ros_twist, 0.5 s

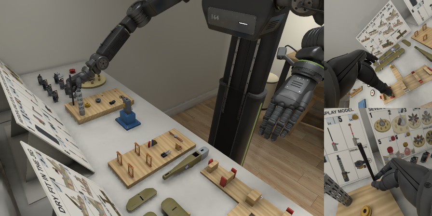R 564 -431 869, 52 56 -65, 74 -67 0, 0, tips 13 28 105, 14 43 105, 5 37 57, -8 34 51, -18 33 46. L 395 327 1076, 0 0 -100, -100 0 0, 81, tips 13 10 103, 18 -89 104, 3 -90 105, -11 -90 102, -24 -88 86. Base. Camera 884 454 1384, -59 -60 -54, -73 68 4

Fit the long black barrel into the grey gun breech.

right_twist: {linear: {x: -0.040, y: 0.078, z: 0.074}, angular: {x: 0.01, y: 0.02, z: 0.28}}
right_gripper: {position: 0.000}
right_thumb: {thumb_x: 0.000, thumb_y: 0.000, thumb_z: 0.000}
right_index: {index_x: 0.000, index_y: 0.000, index_z: 0.000}
right_middle: {middle_x: 0.000, middle_y: 0.000, middle_z: 0.000}
right_ring: {ring_x: 0.000, ring_y: 0.000, ring_z: 0.000}
right_little: {little_x: 0.000, little_y: 0.000, little_z: 0.000}
left_twist: {linear: {x: 0.000, y: 0.000, z: 0.000}, angular: {x: 0.00, y: 0.00, z: 0.00}}
left_gripper: {position: 0.081}
left_thumb: {thumb_x: 0.000, thumb_y: 0.000, thumb_z: 0.000}
left_index: {index_x: 0.000, index_y: 0.000, index_z: 0.000}
left_middle: {middle_x: 0.000, middle_y: 0.000, middle_z: 0.000}
left_ring: {ring_x: 0.000, ring_y: 0.000, ring_z: 0.000}
left_little: {little_x: 0.000, little_y: 0.000, little_z: 0.000}
cmd_vel: {linear: {x: 0.000, y: 0.000}, angular: {z: 0.000}}
